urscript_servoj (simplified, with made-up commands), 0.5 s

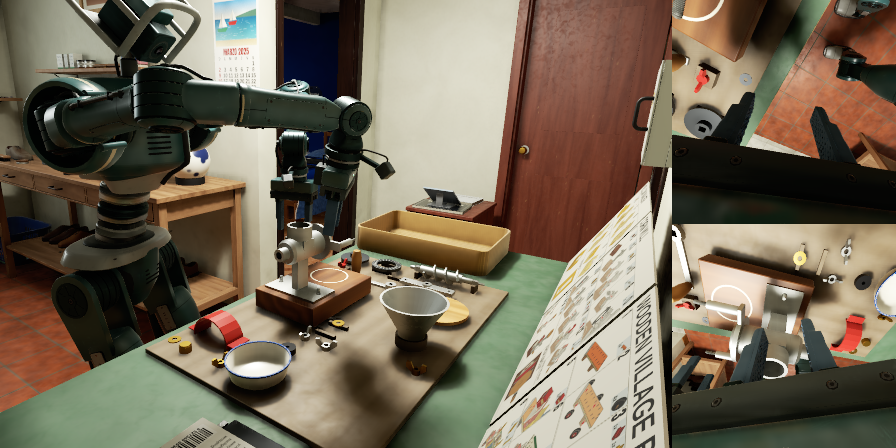R joints 103 27 -106 67 -65 88 37, 545 -159 218, -16 12 -98, 0 -99 -12, 38. L joints 105 28 -116 111 -83 68 -17, 398 88 134, 0 0 -100, -99 11 0, 62. Torso joints 470. Base. Camera 707 -976 450, -18 95 -27, 98 19 3
right: servoj([1.7891, 0.4707, -1.8454, 1.1707, -1.1345, 1.5426, 0.6392])
right: rq_move(167)
left: servoj([1.8407, 0.4846, -2.0217, 1.9392, -1.4532, 1.1937, -0.3054])
left: rq_move(110)
set_torso([0.470])
set_base([0.000, 0.000, 0.0000])

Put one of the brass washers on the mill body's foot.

right: servoj([1.5764, 0.3568, -1.8940, 0.7756, -1.0770, 1.4996, 0.9164])
right: rq_move(172)
left: rq_move(109)
set_base([0.000, 0.000, -0.0003])
